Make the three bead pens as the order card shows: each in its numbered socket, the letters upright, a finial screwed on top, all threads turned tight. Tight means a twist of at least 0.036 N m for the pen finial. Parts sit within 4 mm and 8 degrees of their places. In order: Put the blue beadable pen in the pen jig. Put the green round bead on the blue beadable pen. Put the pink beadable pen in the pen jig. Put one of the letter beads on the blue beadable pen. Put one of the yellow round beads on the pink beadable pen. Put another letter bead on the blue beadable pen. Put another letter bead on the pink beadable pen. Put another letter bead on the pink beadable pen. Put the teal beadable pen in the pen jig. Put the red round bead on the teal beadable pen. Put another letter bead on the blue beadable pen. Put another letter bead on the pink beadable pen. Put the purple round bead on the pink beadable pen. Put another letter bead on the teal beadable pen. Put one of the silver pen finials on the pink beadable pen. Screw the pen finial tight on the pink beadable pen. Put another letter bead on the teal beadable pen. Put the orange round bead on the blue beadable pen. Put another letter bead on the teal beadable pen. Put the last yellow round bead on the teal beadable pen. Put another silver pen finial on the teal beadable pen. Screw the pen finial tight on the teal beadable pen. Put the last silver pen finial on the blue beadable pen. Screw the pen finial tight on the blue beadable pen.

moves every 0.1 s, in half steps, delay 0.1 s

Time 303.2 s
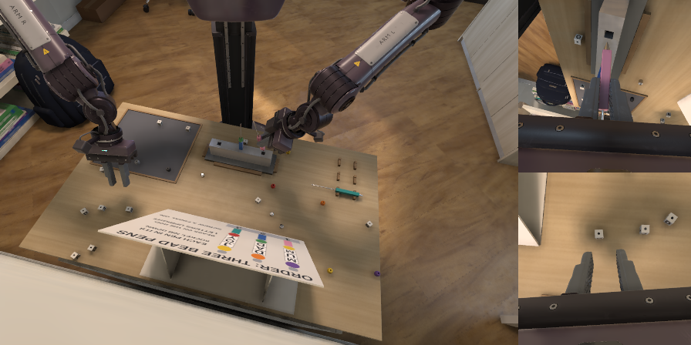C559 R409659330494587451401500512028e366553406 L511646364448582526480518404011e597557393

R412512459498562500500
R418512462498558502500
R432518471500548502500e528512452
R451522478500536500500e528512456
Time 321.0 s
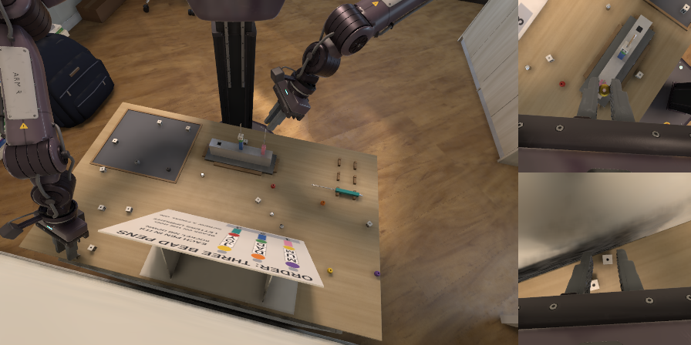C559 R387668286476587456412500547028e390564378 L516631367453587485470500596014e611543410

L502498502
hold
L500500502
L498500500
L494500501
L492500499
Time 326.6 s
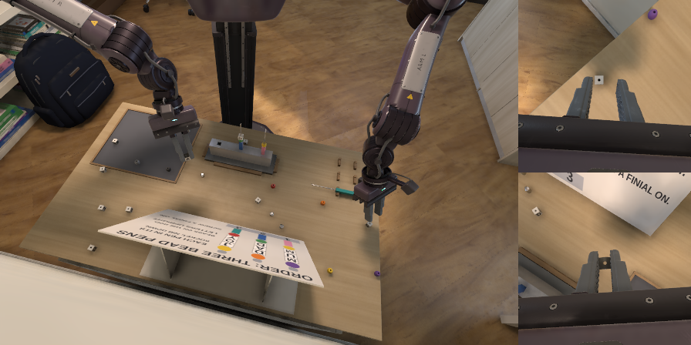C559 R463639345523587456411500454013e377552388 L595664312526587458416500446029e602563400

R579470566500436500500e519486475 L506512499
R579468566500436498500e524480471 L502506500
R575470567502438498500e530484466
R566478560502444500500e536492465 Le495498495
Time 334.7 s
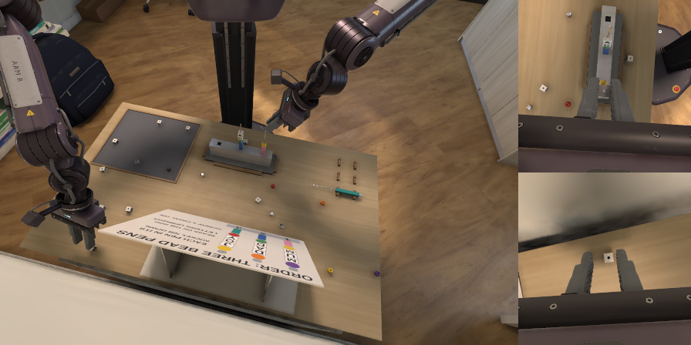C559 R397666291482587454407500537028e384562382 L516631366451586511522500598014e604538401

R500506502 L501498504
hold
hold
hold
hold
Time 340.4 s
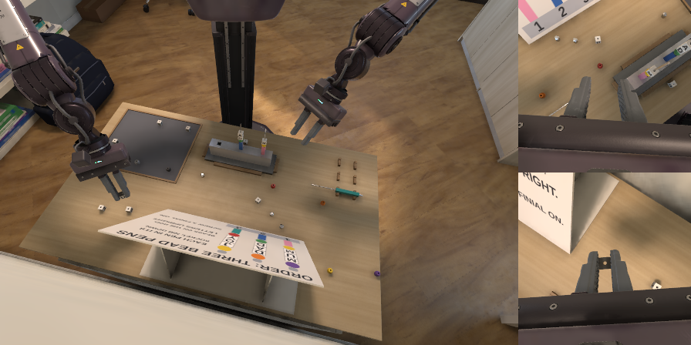C559 R424646319523587456412500452013e368551402 L537629355458583463434500575033e619545427

R569444576500442500500 L555492471494438503500
R568444574502442500500 L557496470494436503500
R570448571502444500500 L559500472494436501500
R575456567502446500500 L559502472494438501500
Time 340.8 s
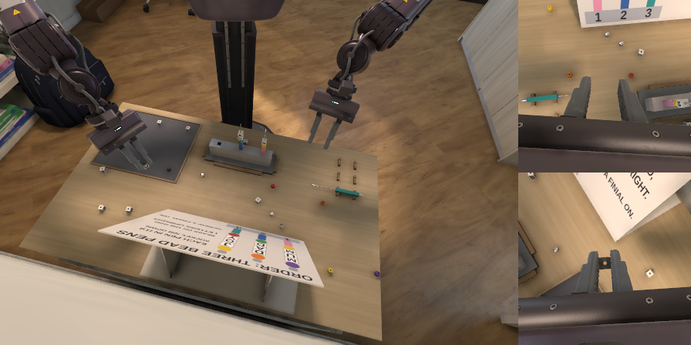C559 R439634335540587470440499420013e365549409 L550628348479580444406500535033e620546432

R583466562502448500500e512486466 L557506476494438501500e491494465
R590478555502458500500e523484448 L552516479494436501500
R595488546500472500500 L548526482496436499500
R600496541500484498500 L543536486496436497500
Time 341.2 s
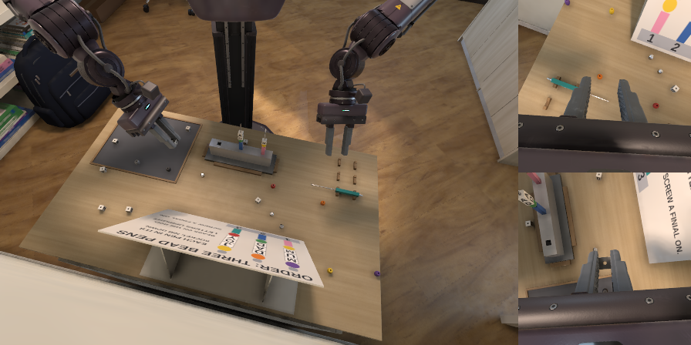C559 R458627348547587486471500404013e367546404 L562631343508578438401500487033e618546425

R602498537500492498500 L539542491496438497500
R602498537 L535546493496438497500
R602498537e566494421 L534546496497436494500e424544399
R602498537 L532548498497436494500e412528401
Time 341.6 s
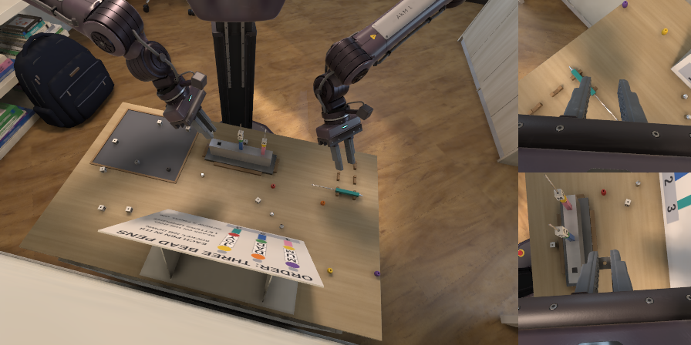C559 R481627356549587488477500403013e377546388 L571640340538575446418500443033e609551406

R601498535 L532548498497436494500e405512410
R597500536 L532546500497436494500e403504422
R591502534 L530544500497438494500e405504436
R572508529 L524542501497450496500e420516456
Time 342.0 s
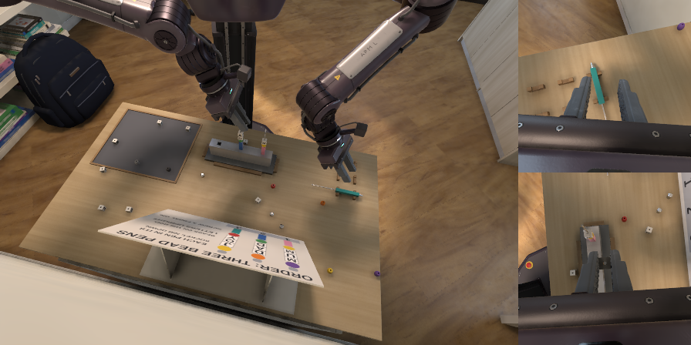C559 R503627363549587488476500403013e395545372 L578651339561573468453501412033e589555387

R553512521 L516542502497462496500e442532475
R530510512 L508534503498478498500e464534489
R511508507 L503524504500490500500e479522495
R500506502 L501512504500496500500
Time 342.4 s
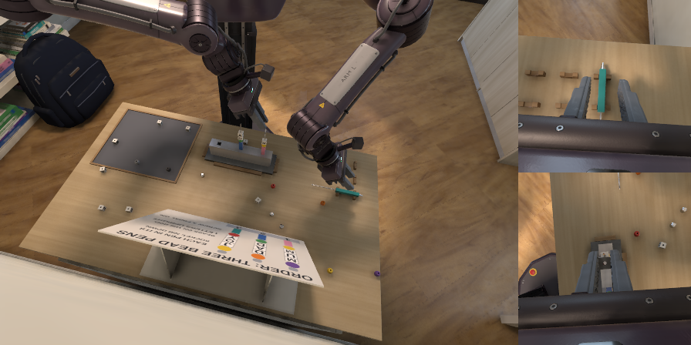C559 R513630367549587488476500403013e408547365 L581660338569571483476500403033e577560381

R498502502 L500504502
hold
R500500502
hold
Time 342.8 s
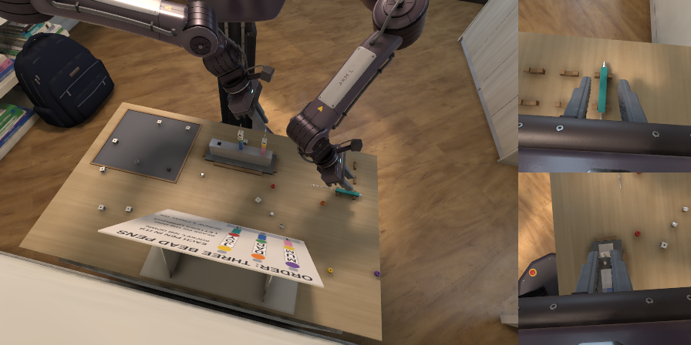C559 R513631367549586488476500403013e408548365 L581661339569571484477500403033e576561381

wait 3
R498498500 L498496502
R496500501 L496496503
hold
hold
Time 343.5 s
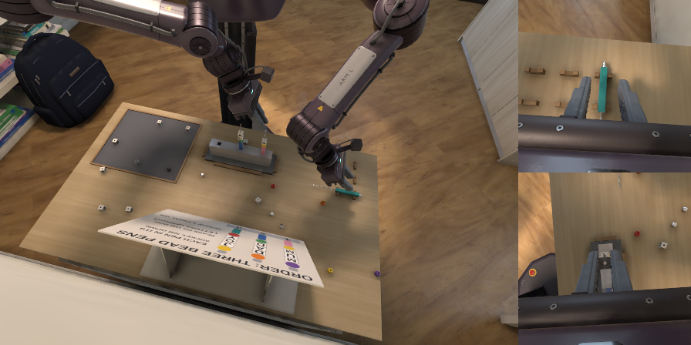C559 R513631367549586488476500403013e408548365 L581661339569571484477500403033e576561381

hold
hold
R504498501
R508500501500498500500
R508500503500496500500
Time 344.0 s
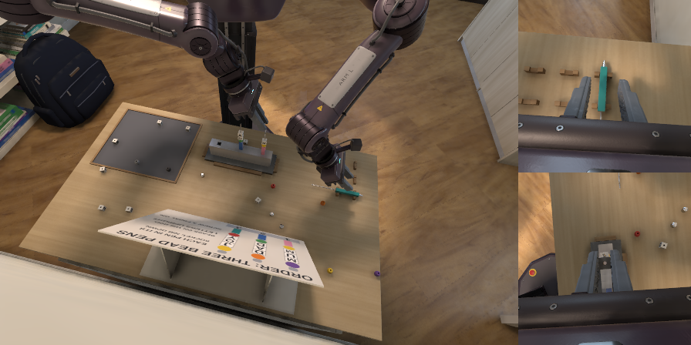C559 R513631367549586488477500403013e408548365 L581661339569571484477500403033e576561381

R510500501500496500500
R510500501500496500500
R508504501500496500500
R504506501
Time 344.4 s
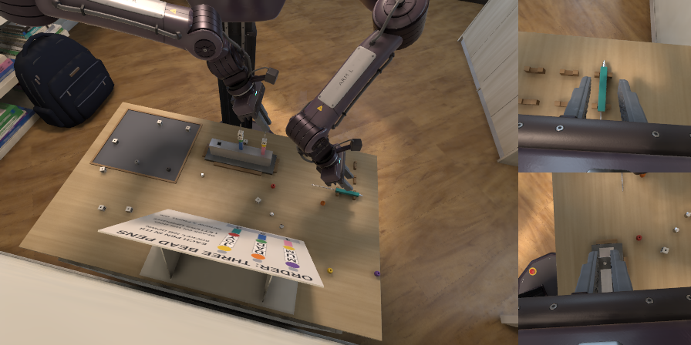C559 R516632367549587490480500402013e410548364 L581661339569571484477500403033e576561381

R500506502
R500506502
R500506502
hold
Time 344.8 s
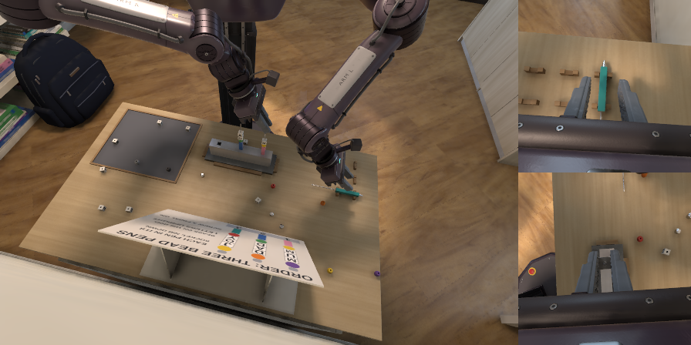C559 R516633366549586490480500402013e411549364 L581661339569571484477500403033e576561381

hold
R498498502
hold
R498502502 L500502502
R498508502 L500510502
R500518502 L500524502
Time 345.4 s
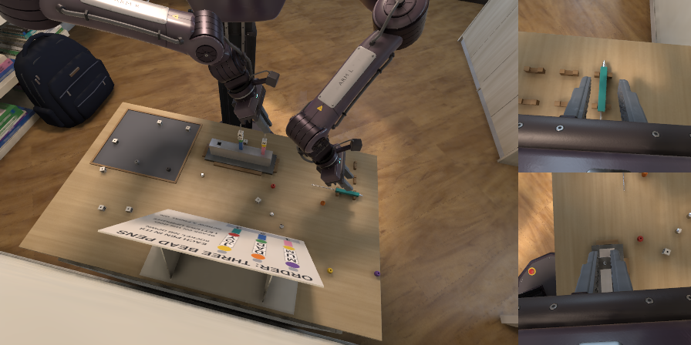C559 R516634367549587490480500402013e411550364 L581661339569571484477500403033e576561381

R500528502 L502538502
R500534502 L502546502
R498538502 L502548502
R498532502 L500538502
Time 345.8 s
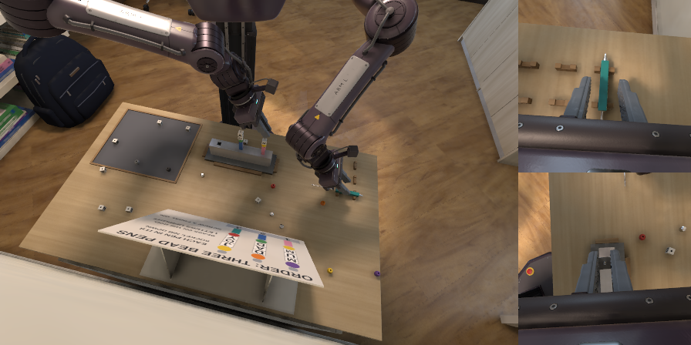C559 R516640366549587490480500402013e412553364 L582669339569571484477500403033e573566381

R498520502 L500524502
R500508502 L500512502
hold
L498500502
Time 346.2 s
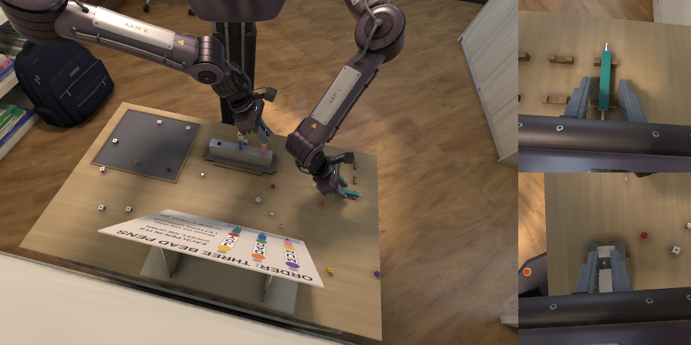C559 R516645367549586490480500402013e412556364 L582676338569571484477500403033e571571382

R498498502500500500515 L498498502500500500468
R498500502 L500500502
hold
hold
hold
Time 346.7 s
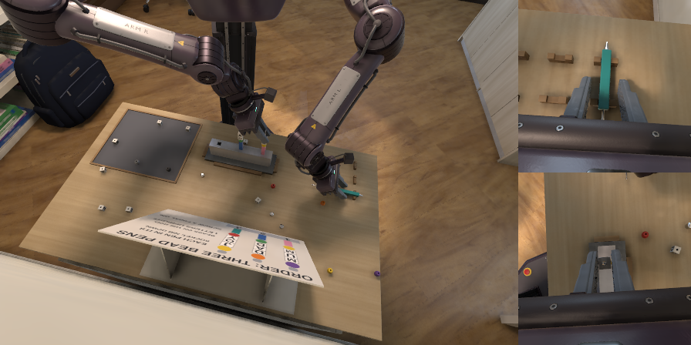C559 R516645367549587490480500402023e412556364 L582676338569571484477500403033e571571382

hold
hold
hold
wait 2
R492494503 L498488502
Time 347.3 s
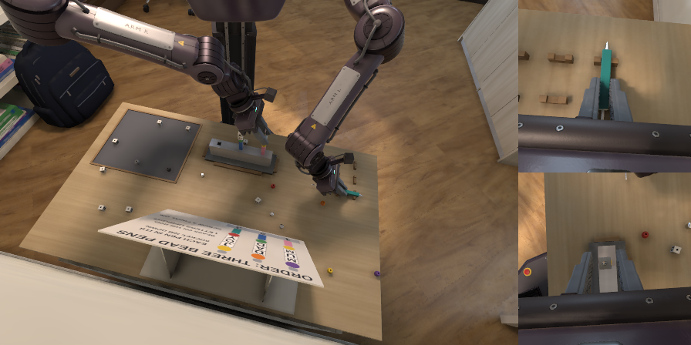C559 R516645367549587490480500402028e412556364 L582676338569571484477500403011e571571382

R480486505 L499476506500498502500
R466476500500498498500 L498460518501492504500
R453466494499494496500 L500448534501488508500
R441458480499490490500 L499440557502480516500e549442508
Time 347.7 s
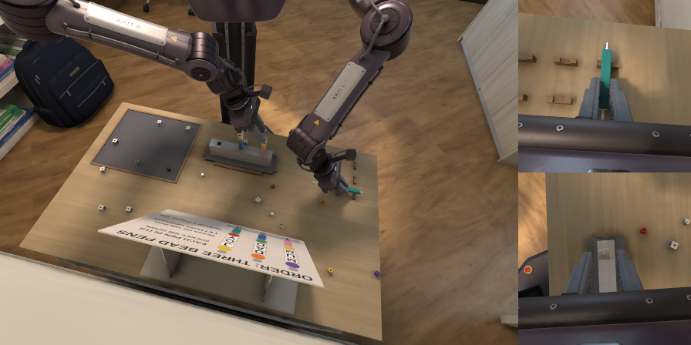C559 R512642367550586491481500402028e407555366 L582671340568572486480500402011e574568382

R435456466498486484500 L498436575503472522500e550422510
R433462452497484480500 L498436589503466524500e555414519
R432474442499480478500 L497438597505464526500
R433494436499478478500 L493442600506462527500e562428544
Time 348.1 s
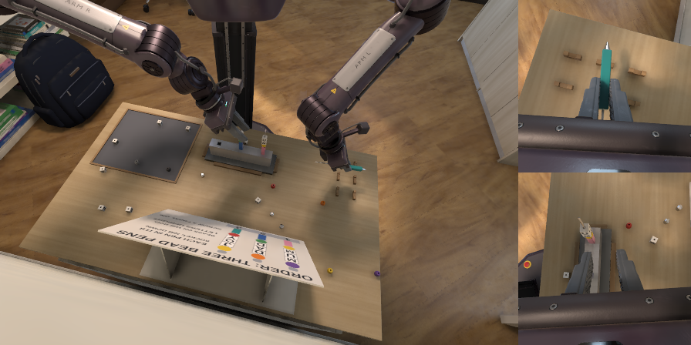C559 R498633359559580495491500400028e388550377 L581658355558581498498499400011e586552385

R435512438499480478500 L486448595504462528500e564440554
R443524447499482480500 L469456585502462528500e562474560
R454528458502484482500e502516500 L447468574500462528500
R470522472500488488500e511508489 L421482561498464529500
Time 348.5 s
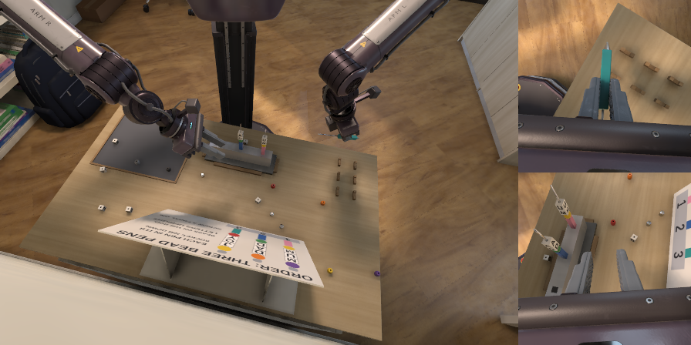C559 R484635346572569504506500400028e380552385 L577647375538592513526503403011e601541397

R482516486499494494500 L402494549496464529500
R491510495499498496500 L393500544494464529500
L388500541492466527500
L386500539489466526500
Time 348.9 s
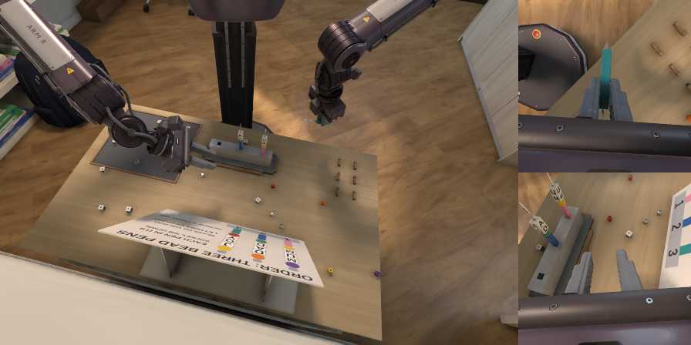C559 R479639341576564509512500401028e381553384 L557644386514598516550507413011e606542403

L386500537487466526500
L388500535485466526500e492524489
L388500535483466524500e481524476
L390500535481466523500
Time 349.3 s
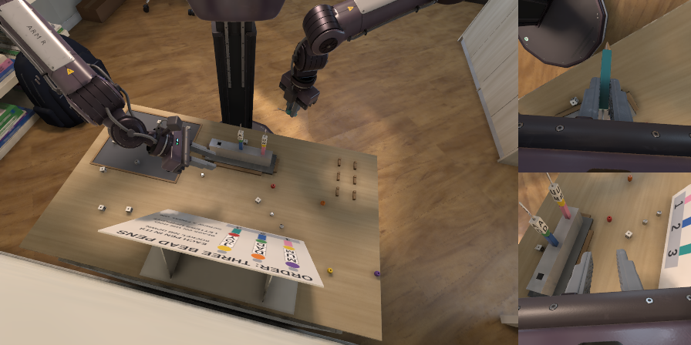C559 R479639341576564509512500401028e381553384 L533644394492599507569511428011e605548401

L391498531481466523500
L395496514481466523500
L404498491478468519500e433538448
L412498461476468517500e427528451
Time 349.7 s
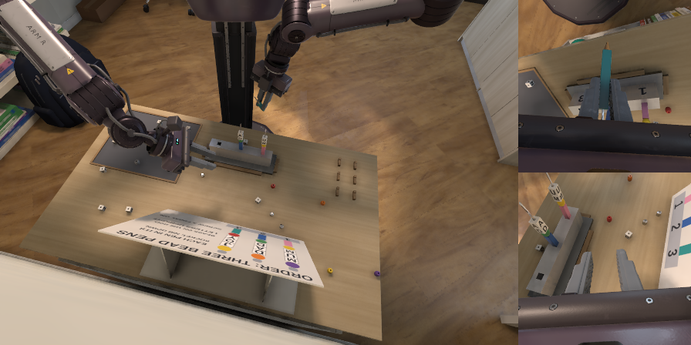C559 R479639341576564509512500401028e381553384 L509644399477597489583514446011e595556392

L419496438476468515500
R500498502 L427496421476468513500
L432498416475470511500e446550485
L444502425477474511500e463570507
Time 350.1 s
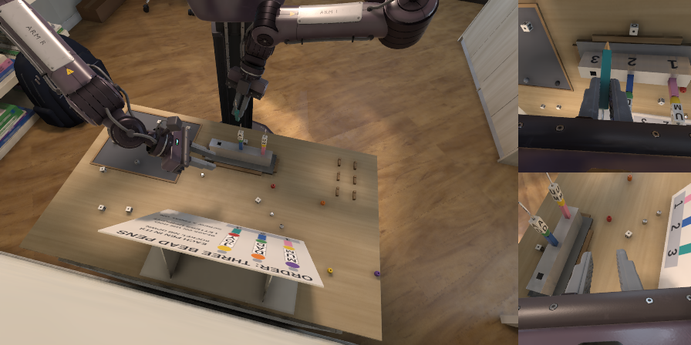C559 R479639341576564509512500401028e381553384 L491644386472589465592516465011e578562382

L458508441481478509500e478570513
L475512463489486506500e490550515
L487512481494492503500e498528512
L497508492496498501500e503516510
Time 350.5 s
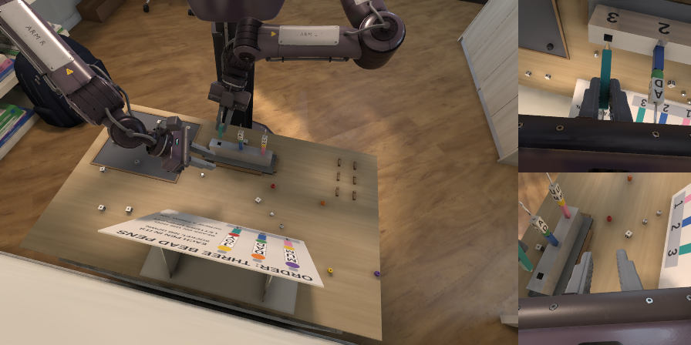C559 R479639341576564509512500401028e381553384 L480646372473582450596518479011e572576384

L500504500e505512509
hold
hold
hold
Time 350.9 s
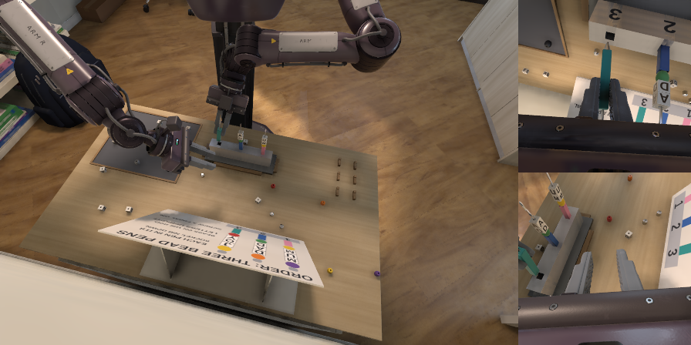C559 R479639341576564509512500401028e381553384 L480647371474581448596518480011e572579386

hold
hold
hold
R504498503 L504498501
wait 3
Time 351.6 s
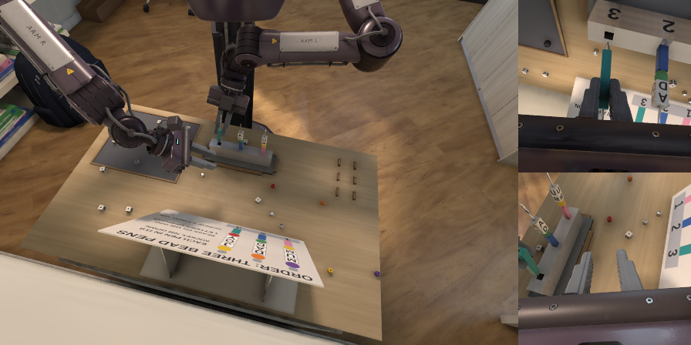C559 R479639341576564509512500401028e381553384 L480647371474581448596518480011e573579386

L501500504
L499504504
L499508504e503508506
L501508506e505512509
L503508506e507508507
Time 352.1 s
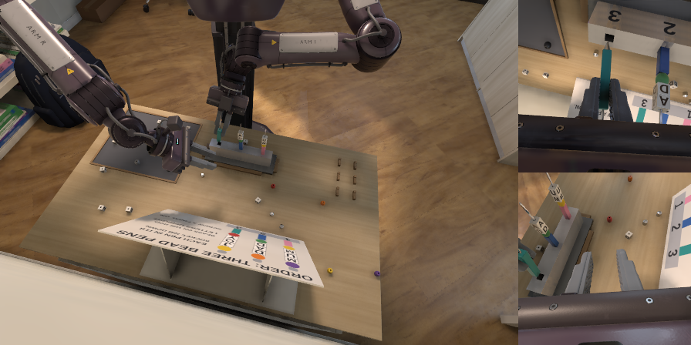C559 R479639341576564509512500401028e381553384 L479648371474581448596518479011e573580386

L501508506e503506506
L499510506498498500500e501506504
L499510506e498502500
R500500502 L499508504e500498498
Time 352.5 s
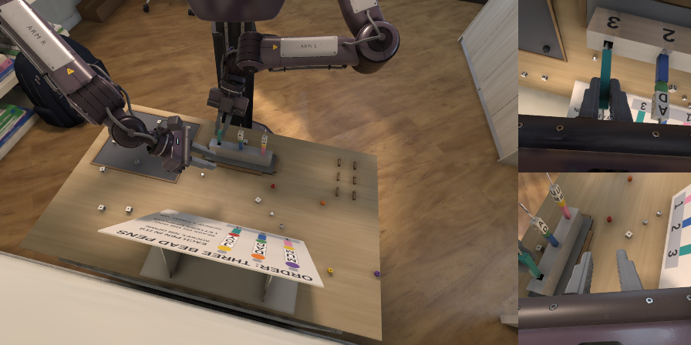C559 R479639341576564509512500401028e381553384 L479650372474581448596518480011e574582388

L500506502
L501506504
L502506502
L502504498
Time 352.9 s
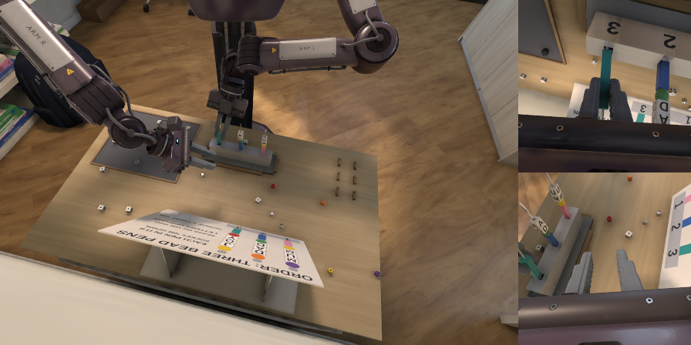C559 R479639341576564509512500401028e381553384 L479652373474581447596518480011e573582388

L502502498498500498500
L501502504491500495500
L499502506485500492500e482516502
L497500506485500490500
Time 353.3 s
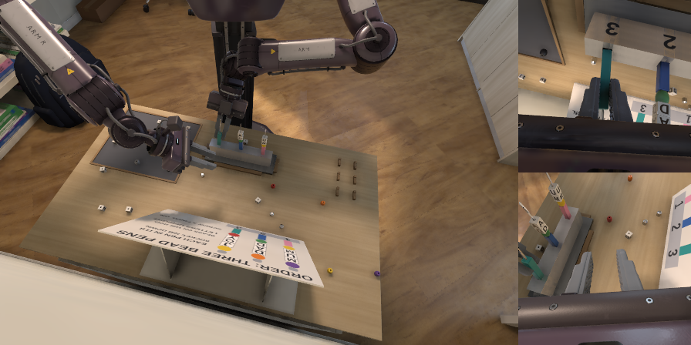C559 R479639341576564509512500401028e381553384 L479653372475580445597516480011e572582387

L497500506485500492500
L499500506485500492500
L499500506487500492500
L497502506489500493500
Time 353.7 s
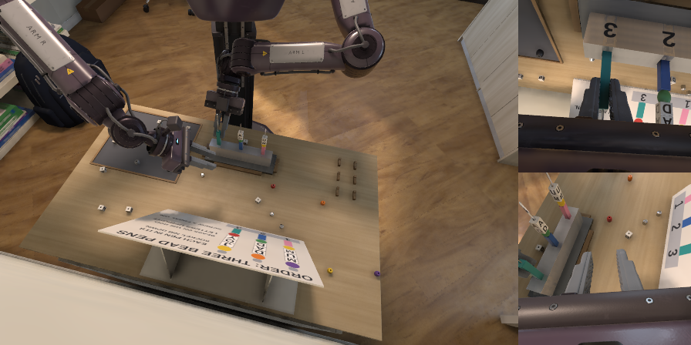C559 R479639341576564509512500401028e381553384 L478654374481575436597506478011e567586388

R502498502 L497502506489500493500
hold
L501500504
L503500504498502500500
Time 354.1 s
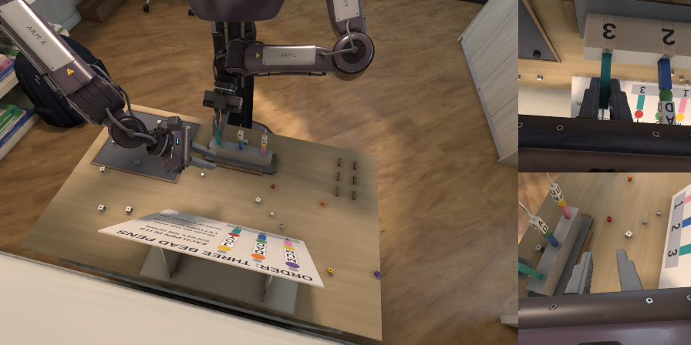C559 R479639341576564509512500401028e381553384 L478654374485571431598500478011e564589388

hold
L500498502500500500500
hold
hold
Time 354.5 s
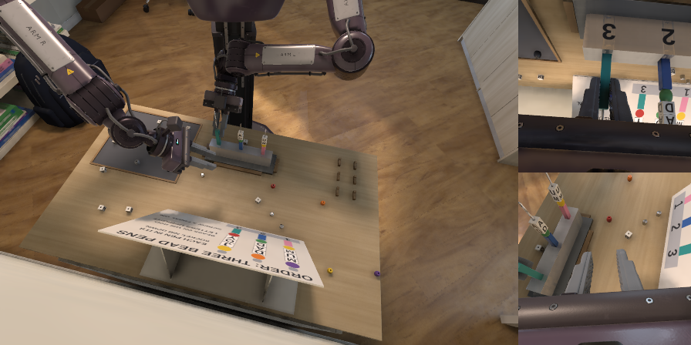C559 R479639341576564509512500401028e381553384 L478654375484571431597500478011e563588388

L502502502
L500508502
L500514502
L500520502
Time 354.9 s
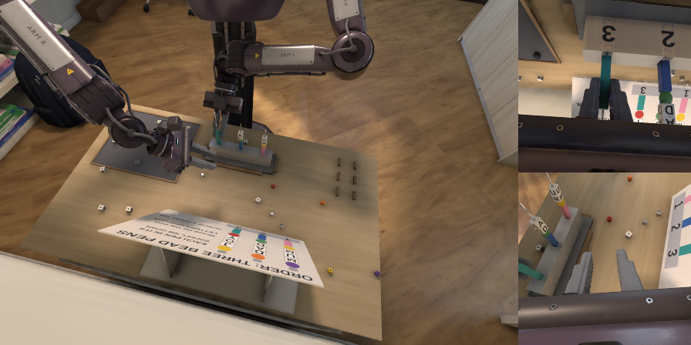C559 R479639341576564509512500401028e381553384 L478655375484571431597500478011e563588387

L500522502
L502520502
L502516502
L502508502500500500521
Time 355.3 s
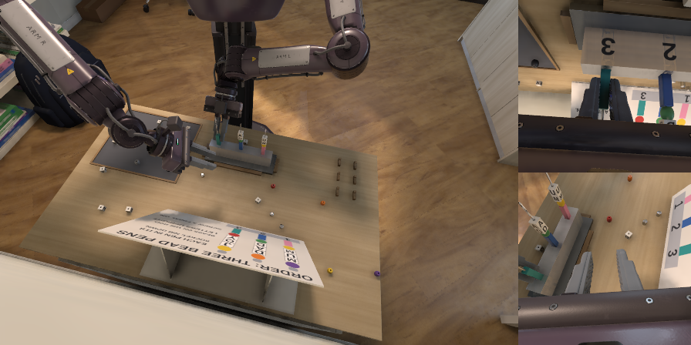C559 R479639341576564509512500401028e381553384 L478660375484571431598500478011e559585385

L502504502
hold
hold
hold
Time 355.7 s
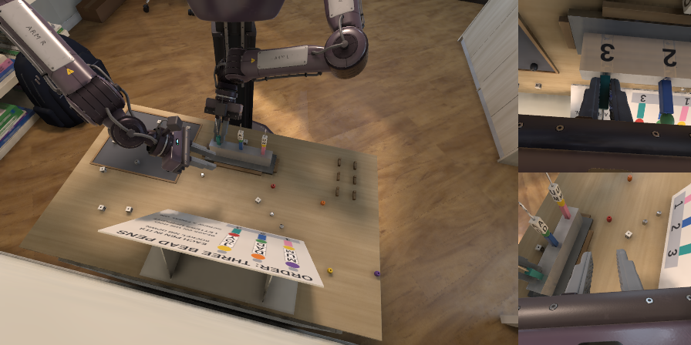C559 R479639341576564509512500401028e381553384 L478662375484571431598500478011e558584384

hold
hold
hold
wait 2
R512504502501498504500 L502494512
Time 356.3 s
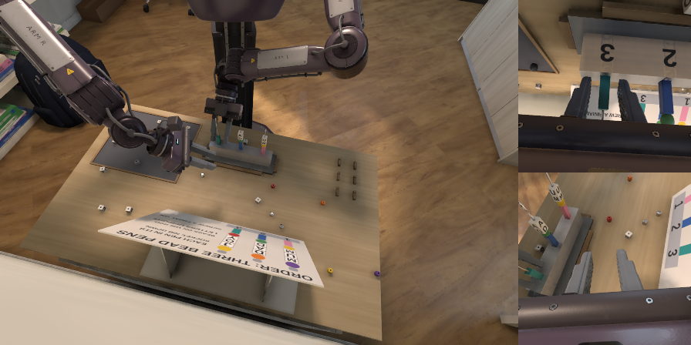C559 R479639341576564509512500401028e381553384 L478662375484571431598500478032e558584384

R527512503499498506500 L505486520
R547522504497496510500 L508470527500506500500
R565532505498492514500 L509456535500514500500
R583540505496490517500 L506436533500526500500
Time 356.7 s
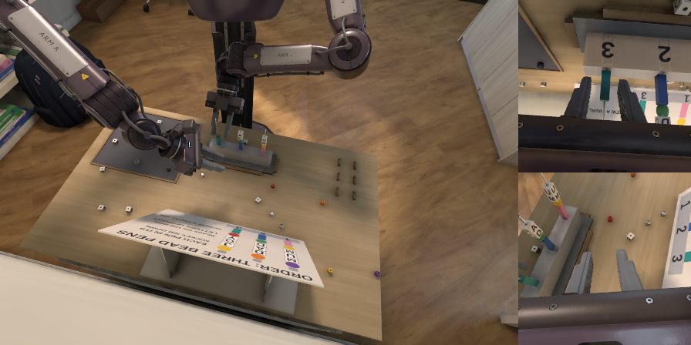C559 R486643342572569511515500401028e385554379 L478657379482571432597500474032e561586386

R592544506494490519500 L506424527500538500500
R586542507494492519500 L502422518498544500500
R573536506496492517500 L502428512500544500500e506332451
R565534505496492515500 L506438511500544500500e509314475
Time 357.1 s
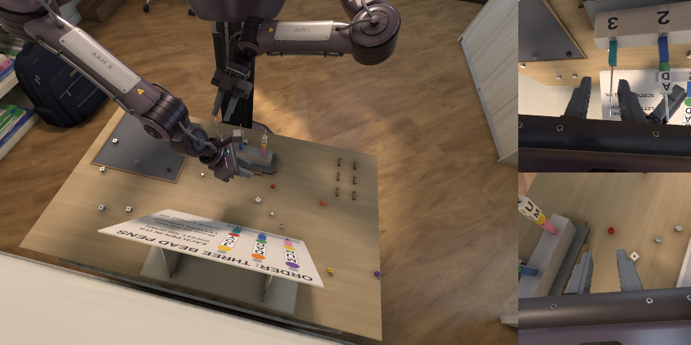C559 R505653342561578514522500403028e404558368 L479641384463570439585500448032e567570380

R559532504496494515500 L516454514500542500500e510322499
R553530505496496513500 L526464515502540500500e525360521
R547528506497496510500 L530468514502538500500e555408535
R535524503497496508500 L534478516500536500500e587464545
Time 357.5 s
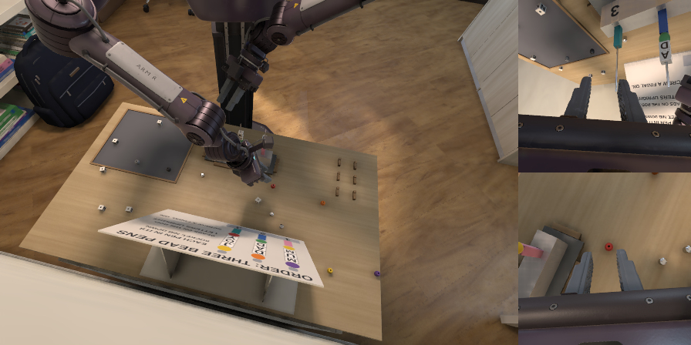C559 R518660343552584515527500404028e422560362 L484632387447571454565500424032e570535379

R525520503 L539488517498534502500e625516562
R518518502499498504500 L541494517498532502500e636538579
R514518502 L541498517500530500500e618532587
R508510503 L537498517500528500500e588522583
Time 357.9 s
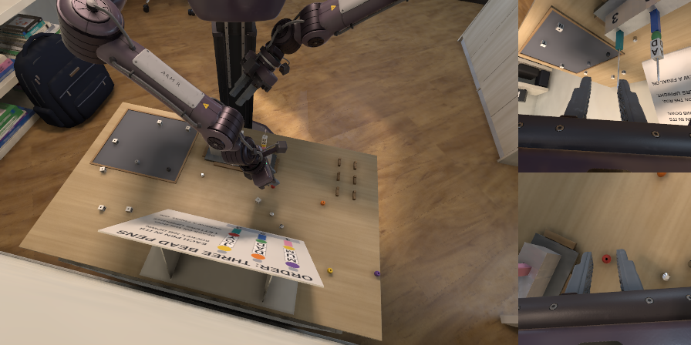C559 R524665343548586515529500404028e432563362 L492629390437571468544500410032e594534392

R500506502 L529498518500526502500e584552598
R498504500 L530500516500524500500e576562605
R498504502 L538502515500522498500e549526582
R498504502 L538500515500522498500
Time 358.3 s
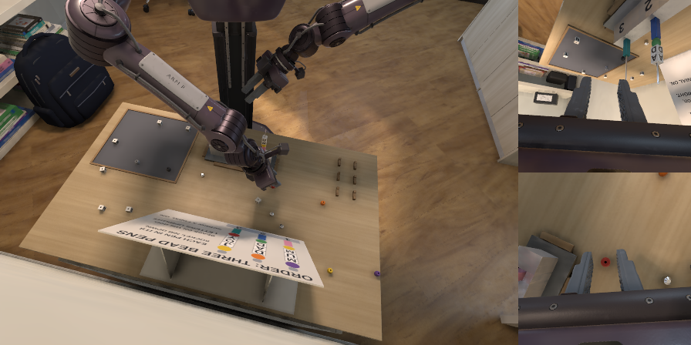C559 R525667343548586515529500404028e434564362 L500629394431570481526500403032e613544414

R498504500 L545500518500530498500e524496559
L555500523500538500500e526508573
L549498522500532500500e518510558
L532498514500520500500e510506531
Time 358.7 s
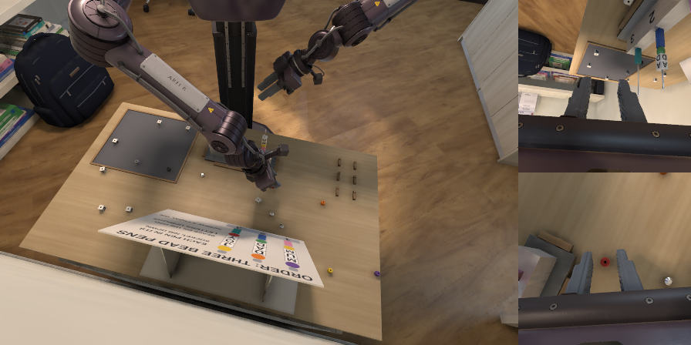C559 R525668343548586515529500404028e435565362 L511629398429570498503500400032e619545429

L515500506502510500500e501504508
R496498501500500502500 L503500504502504498500e498506498
L498500502500502498500e501502496
hold
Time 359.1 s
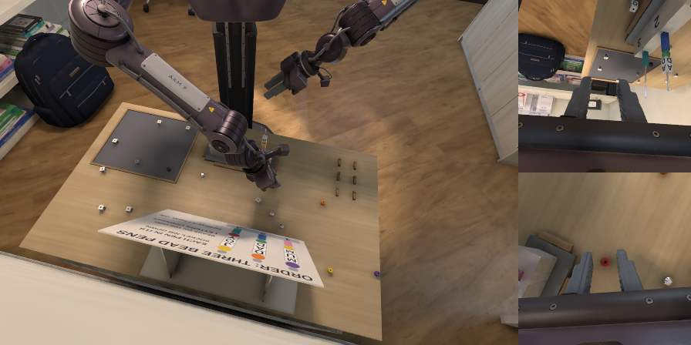C559 R525668343548587515529500404028e435565362 L514629399429571503495500400032e621547434

hold
L498500502
hold
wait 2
R496498501 L494498501
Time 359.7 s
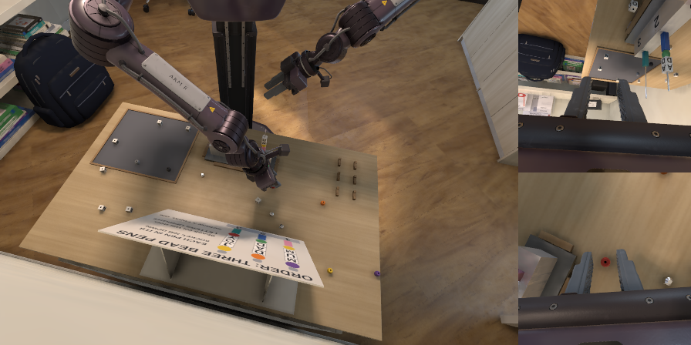C559 R525668343547587515529500404028e435565362 L515629399429571503495500400032e621547434

hold
R496498503
hold
hold
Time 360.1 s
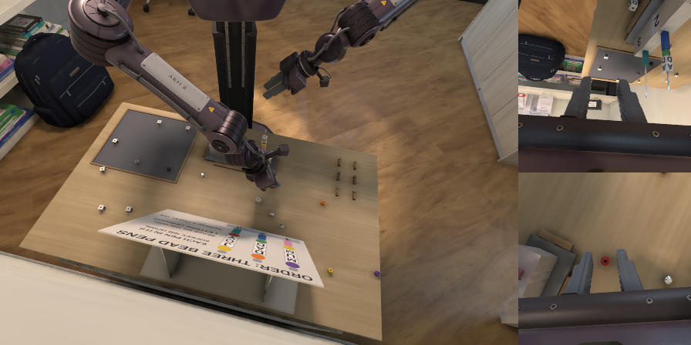C559 R524668343547587515529500404028e435564362 L514629399429571503495500400032e620547433

R498506502
R498514502
R501522504500498498500
R501528504
R501532504
